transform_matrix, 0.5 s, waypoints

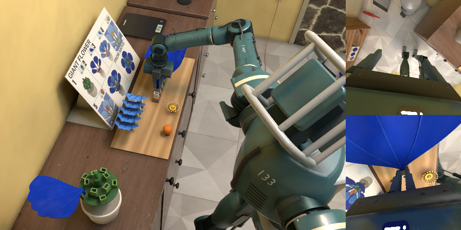R 238 -627 81, 2 2 -100, -91 42 -1, 11. L 407 235 298, 0 0 -100, 0 -100 0, 110. Base. Camera 467 447 1242, -17 -61 -78, -98 21 5
right matrix: -0.422 -0.906 0.019 0.238 -0.906 0.422 0.020 -0.627 -0.026 -0.009 -1.000 0.081; gripper: 0.011
left matrix: 1.000 0.000 0.001 0.407 0.000 -1.000 0.000 0.235 0.001 0.000 -1.000 0.298; gripper: 0.110
base: 0.000 0.000 0.000

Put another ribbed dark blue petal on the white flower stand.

right matrix: -0.423 -0.906 0.011 0.239 -0.906 0.423 0.006 -0.627 -0.010 -0.008 -1.000 0.094; gripper: 0.009
